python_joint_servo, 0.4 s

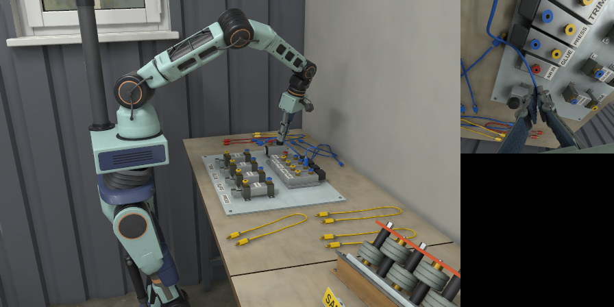R joints 24 58 42 78 -20 64 73, 580 82 967, -16 27 -95, -85 -52 0, 3. Torso joints 439. Base. Camera -121 -1340 1454, 31 89 -33, 94 -33 -3
arm.servo_j([0.414, 1.005, 0.726, 1.355, -0.343, 1.108, 1.280])
arm.gripper.move(0.003)
torso.move(0.439)
base.move(0.000, 0.000, 0.000)

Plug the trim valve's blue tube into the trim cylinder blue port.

arm.servo_j([0.552, 0.966, 0.789, 1.602, -0.178, 0.922, 1.390])
arm.gripper.move(0.000)
